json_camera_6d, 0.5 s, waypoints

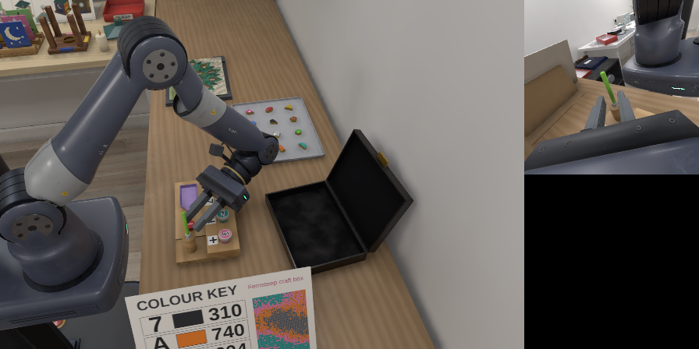R -146 99 852, -63 72 -28, -75 -46 48, 24. Base. Camera 758, -2 -71 -70
{"arm": {"position": [-0.146, 0.099, 0.852], "rotation": [-0.215, -0.514, -0.831, -0.747, -0.461, 0.479], "gripper": 0.024}, "base": [0.000, 0.000, 0.000]}

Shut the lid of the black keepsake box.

{"arm": {"position": [-0.069, 0.068, 0.842], "rotation": [0.043, -0.329, -0.943, -0.947, -0.314, 0.067], "gripper": 0.048}, "base": [0.000, 0.000, 0.000]}
